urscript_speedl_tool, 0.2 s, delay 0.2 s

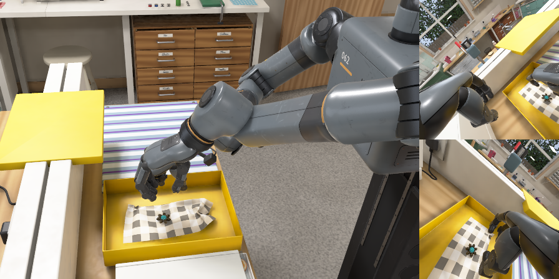R -83 749 807, 0 100 0, -98 0 -17, 25, tips 17 18 108, 27 75 109, 6 44 75, -13 40 67. L -63 581 647, 1 100 0, 100 -1 1, 26, tips 17 -25 124, 25 -68 125, 6 -69 125, -14 -68 121. Camera 834, 3 58 81, 100 -4 0

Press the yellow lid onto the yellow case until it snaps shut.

speedl(in_tool([-0.132, -0.018, -0.126, 0.00, 0.00, 0.00]), a=5) # right
rq_move(189) # right
set_thumb([0.000, 0.000, 0.000]) # right
set_index([0.000, 0.000, 0.000]) # right
set_middle([0.000, 0.000, 0.000]) # right
set_ring([0.000, 0.000, 0.000]) # right
speedl(in_tool([0.000, 0.000, 0.000, 0.00, 0.00, 0.00]), a=5) # left
rq_move(185) # left
set_thumb([0.000, 0.000, 0.000]) # left
set_index([0.000, 0.000, 0.000]) # left
set_middle([0.000, 0.000, 0.000]) # left
set_ring([0.000, 0.000, 0.000]) # left
